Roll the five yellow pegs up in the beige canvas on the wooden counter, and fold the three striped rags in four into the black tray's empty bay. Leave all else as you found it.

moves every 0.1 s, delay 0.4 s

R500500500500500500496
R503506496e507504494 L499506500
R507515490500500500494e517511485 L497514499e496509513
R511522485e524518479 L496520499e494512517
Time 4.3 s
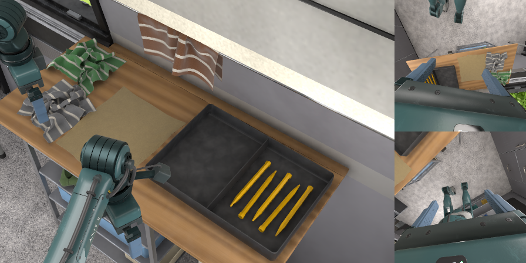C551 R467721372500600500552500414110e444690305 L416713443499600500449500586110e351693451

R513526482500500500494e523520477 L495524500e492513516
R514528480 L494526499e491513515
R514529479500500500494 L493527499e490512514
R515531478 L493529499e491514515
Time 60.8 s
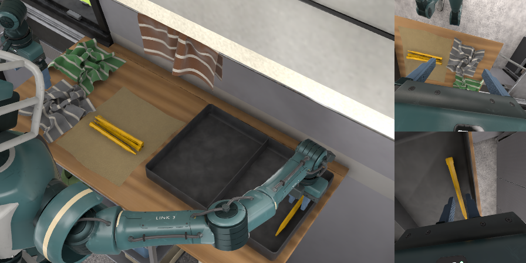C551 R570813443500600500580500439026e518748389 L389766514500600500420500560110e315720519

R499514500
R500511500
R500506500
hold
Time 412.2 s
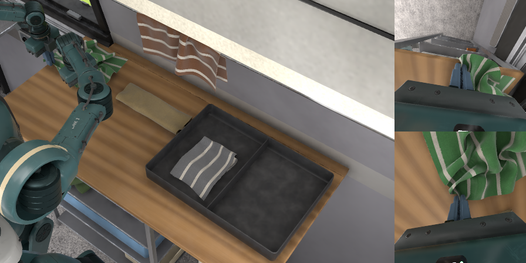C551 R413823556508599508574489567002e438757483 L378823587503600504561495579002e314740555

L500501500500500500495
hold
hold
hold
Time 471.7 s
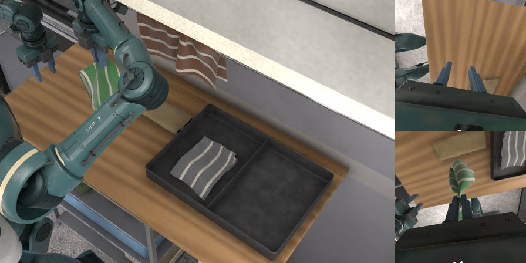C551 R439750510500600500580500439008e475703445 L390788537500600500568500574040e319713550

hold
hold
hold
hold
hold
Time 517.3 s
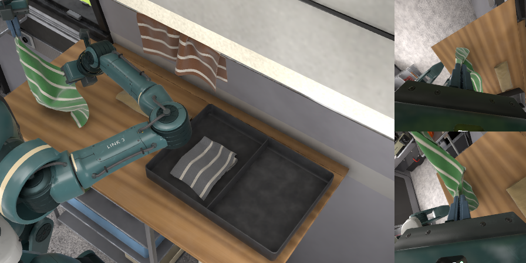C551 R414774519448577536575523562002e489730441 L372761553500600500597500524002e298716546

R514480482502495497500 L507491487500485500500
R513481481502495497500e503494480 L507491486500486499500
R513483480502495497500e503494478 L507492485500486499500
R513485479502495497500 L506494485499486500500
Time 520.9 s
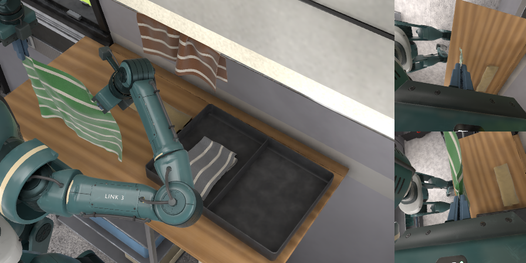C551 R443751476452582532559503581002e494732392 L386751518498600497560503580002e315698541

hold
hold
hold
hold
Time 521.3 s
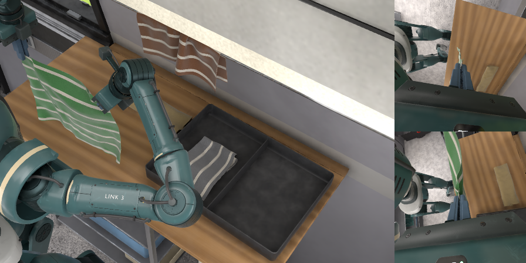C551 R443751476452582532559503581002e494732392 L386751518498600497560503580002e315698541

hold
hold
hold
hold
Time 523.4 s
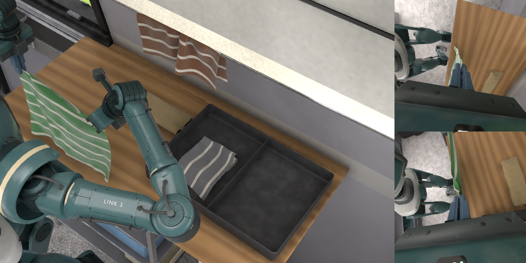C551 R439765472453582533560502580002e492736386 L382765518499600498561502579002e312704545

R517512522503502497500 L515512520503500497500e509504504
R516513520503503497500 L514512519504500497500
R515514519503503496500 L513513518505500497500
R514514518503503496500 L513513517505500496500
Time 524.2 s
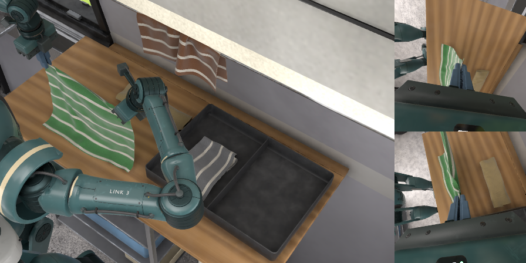C551 R453775491461582541565493576002e495738396 L395775535505600507561491579002e320707548

R508510511e501500505 L508510511503499498500
R507508509501501498500e501498504 L507508509502500498500
R504505505501501498500 L504505505
hold
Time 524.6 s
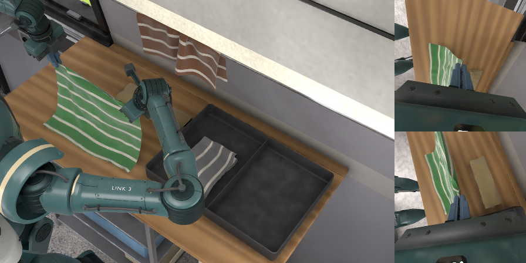C551 R459781498467582546567486573002e496740400 L400781542510599513560484578002e322710549

hold
L500499500
hold
hold
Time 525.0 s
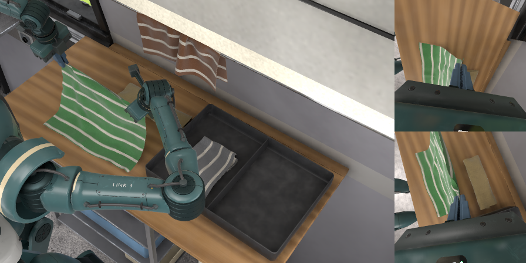C551 R462785502470582549568483571002e496740402 L403785546513598516560480577002e324712550

hold
R503504502500496498500 L501505499
R506509504500492496500 L501510499
R507512504500490495500 L502513498499500501500
R506512502500489495500 L502513498
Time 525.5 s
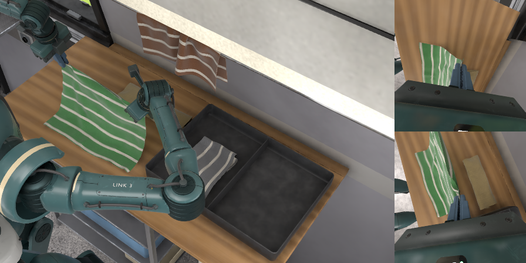C551 R462784502471582549568482571002e496740402 L403784546513598516560480577002e324712550

R505512501500487494500 L502513498499499501500e507503500
R504513500500486493500 L501514497498500501500e507503500
R502514497501486493500 L499514495498500502500
R499514494501485493500 L498514493497500502500
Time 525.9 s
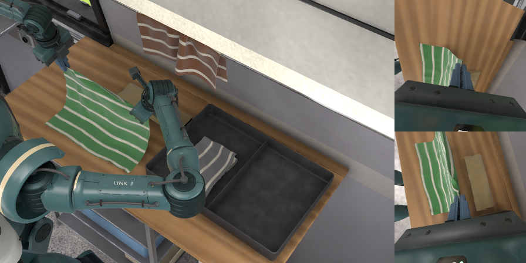C551 R464788503470584545558479578002e496741404 L403789545512598515560481578002e326713551

R497514491501484493500 L496515491497500502500
R495514489501484493500 L494515489497500502500
R494515487501484493500e500499498 L492515487497500503500
R494514487501483493500e500500497 L491514486497500503500
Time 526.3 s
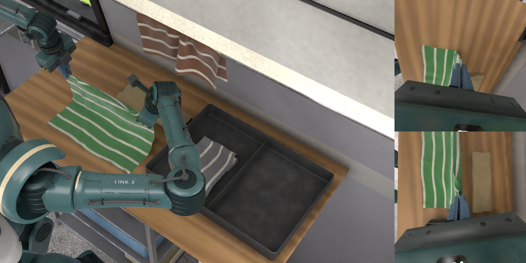C551 R465793503469586540541474587002e496743407 L404794544510599513560484578002e329715551

R494514488501483493500e500503498 L492515487497500502500
R493515488501483494500e500504498 L492515488497500502500
R493514489501482494500 L492515488497500502500
R494514489502482494500 L493514488497500502500
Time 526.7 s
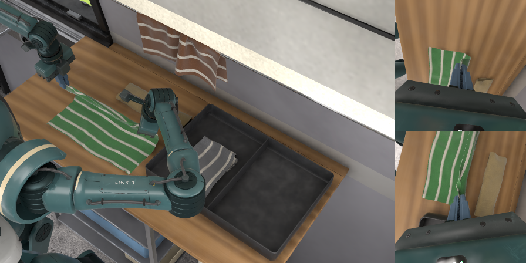C551 R463800497469589533512469594002e496744406 L401801538506600508560490579002e330718552

R494514489502483494500 L493514489497500502500
R494513489502484494500 L493514490498500502500
R493513490502484494500 L493514490498500502500
R494513490501484494500 L493513490498500502500e504504501
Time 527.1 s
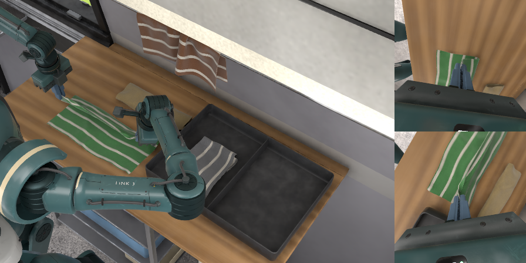C551 R460807492470592527484467593002e496746406 L397808533503600503561495579002e331721553

R494512490501485495500 L493512490498500502500e503502501
R494511491502486495500 L493512491498500501500
R495511492502486495500 L494511492498500501500
R495510492501487495500 L495510493498500501500
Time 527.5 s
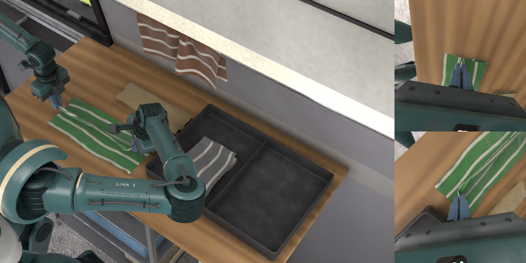C551 R457813488472593523459467585002e496748405 L394814528500600500561500579002e333724554

R495509493501489496500 L495509493
R496507494502491496500 L496508494499500501500
R498504496501494498500 L498505497
hold
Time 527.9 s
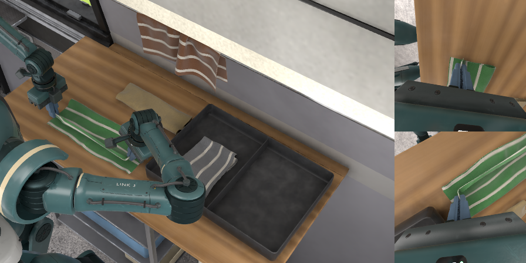C551 R455818484475595519439469573002e496749405 L392819524498600497561503579002e334726554

hold
R500500500
R500500500500500500512 L499500500500500501517
R500499500
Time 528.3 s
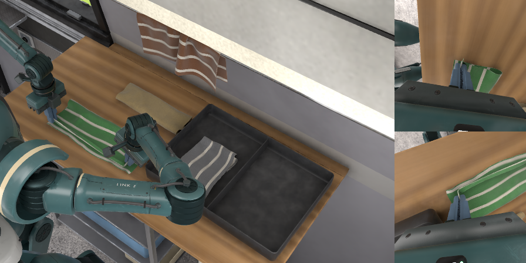C551 R453820482476595518430470565002e496750405 L390822522497600496561505579002e335728555

R500498500500500499508 L500500499500500500519
R503498496499500498500 L498500495
R505499492498500497500 L494501490500500500503
R507500488 L491502486
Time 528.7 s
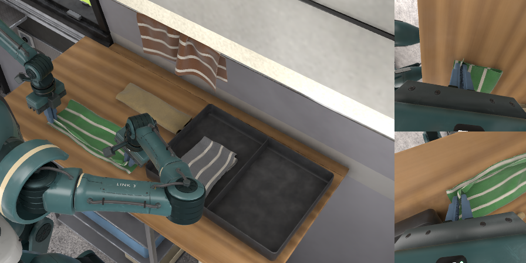C551 R453820482476595518430470565012e496750405 L390822522497600496561505579008e335728555

R506500487 L490501484
R504498485 L489499483
R502495485499501500503 L489497485500500500503e500496499
R499492489498504499500e499494493 L493496491
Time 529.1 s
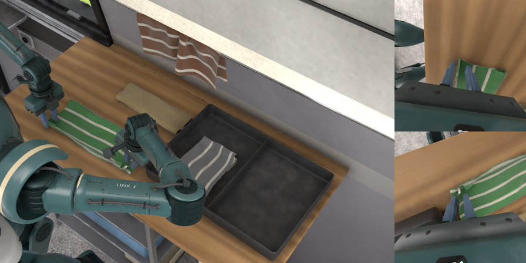C551 R455819480479596516429474565016e496749404 L388822519497600496561505579024e335728555

R497491493497506498500e501493497 L498495498
R496491495497507498500e500495502 L500493501
R495491496497507499500 L500492501500500499500
R494490497497507499500 L500491501
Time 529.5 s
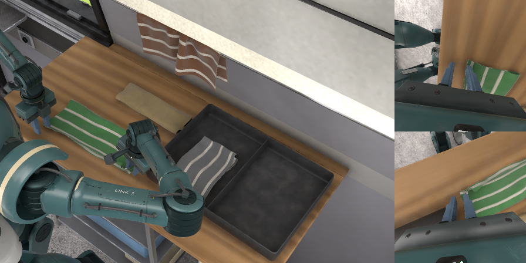C551 R456818473480597516430474567019e495749398 L384821513497600496561505579027e335728555

R493489499496507498504 L500491501501500500504
R492488502497506498500 L500490502
R491488503497506499500 L500489503
R491488504497506499500 L500489503
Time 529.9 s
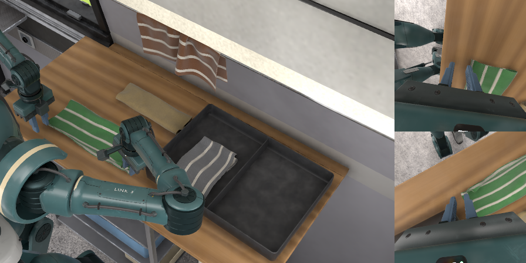C551 R455814471484598514436479574019e495746397 L384819513498600496561505579027e333726554

R491489506498505499500 L500490503
R494493504499503499500 L500494501
hold
L501499500
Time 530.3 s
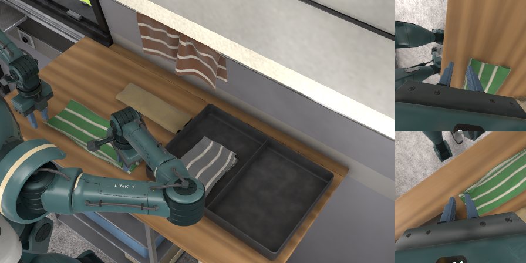C551 R451809472487599510444485581023e496745402 L384814514498600497561504579031e331723554

hold
R499500501499501500500 L500500501500500499500
R497499502499504500500 L501499502500502499500
R495498503499508500500 L503498504500504500500
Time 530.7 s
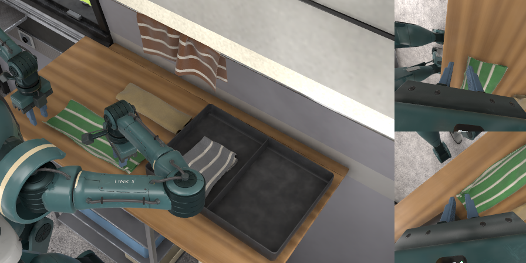C551 R449806473489599509447487584023e496743406 L384811514498600497561504579031e330722554

R494498503499511500500 L504497506501505500500
R494498504499511499503 L504497506501506500500
R493498504498511499500 L504497506500506500500
R492498504498512500500e500496514 L504497506500506499500
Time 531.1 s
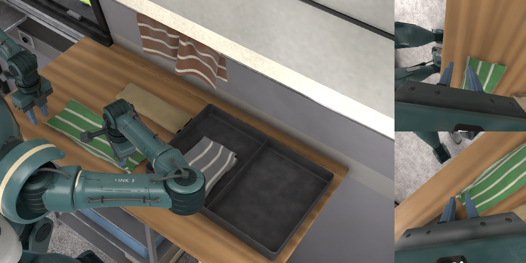C551 R448806474490599509451487586023e496743407 L384811515498600497562503578031e329722554

R493498504498512500500 L504497507500506499500
R492498504498512499500 L504497506500506500500
R492498504499513499500 L504497506501506500500
R492498504499513500500 L504497507501507500500
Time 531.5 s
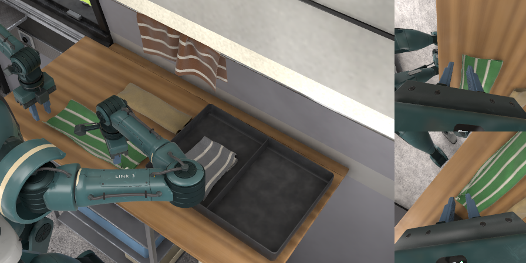C551 R445805475492599508466490594026e496743412 L386810518498600498569503572031e329721554

R492498504498513500500 L504497507500507499500
R492498505498514499503 L504498506500507499500
R491498505498514499500 L504498506500507500500
R492498505498514500500 L505498506500507500500e502496499
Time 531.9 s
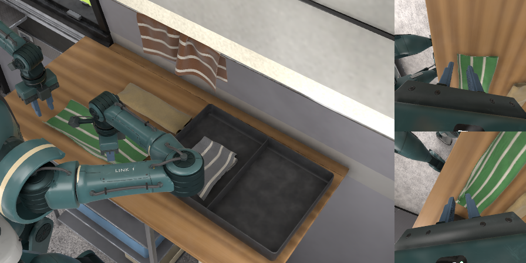C551 R442804477494600507485492599026e496742418 L388808520499600499576502565031e329721553

R492499505498515500500 L505498506501507500500
R491499505498515499500 L504498507501507499500
R490499505498515499500e496495516 L504498507500507499500
R491499506498515499500 L504499507500508500500
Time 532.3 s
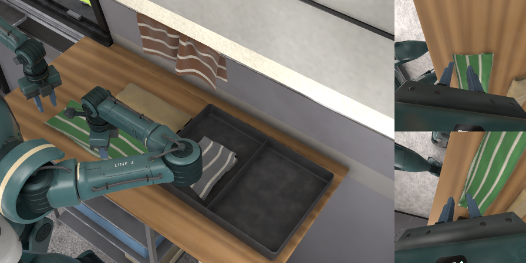C551 R438803479496600505503495600029e495742425 L389807523499600499582501558031e328721553

R491499506498515499500 L505499506501508500500e502499501
R491499506498515500500 L505498506501508499500e502498501
R490500505498516500500 L504500505500508500500e501499501
R490500506499516500503 L504501506500509500500e502501500
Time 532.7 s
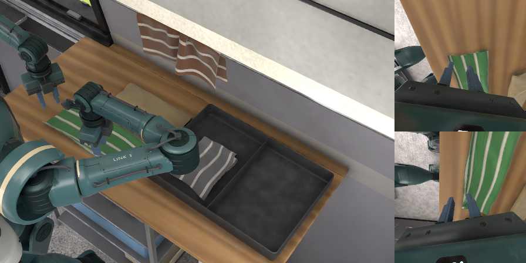C551 R434803481499600503529498596029e493741432 L391807526500600499588501547031e328721553

R491500507500516500500 L504500506500510500500
R491500507500516500500 L504500505500510500500
R491500507500516500500 L504500505500509500500
R491501506500516500500 L504500506500509500500
